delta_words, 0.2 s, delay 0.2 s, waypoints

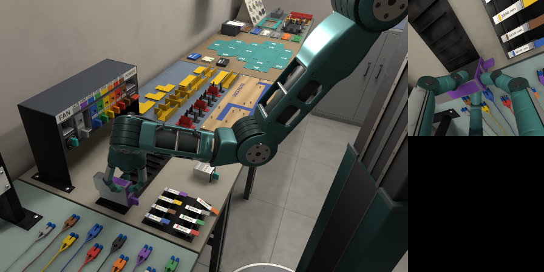R -167 592 592, -13 99 5, 13 7 -99, 22, tips 0 -22 152, 14 8 151, -17 10 152. Base. Camera 684, 4 58 82, 100 -7 0

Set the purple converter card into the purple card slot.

R left 1 up 68 away 51 cw 1 close 15t500526486i473484480m531481477 B500500500
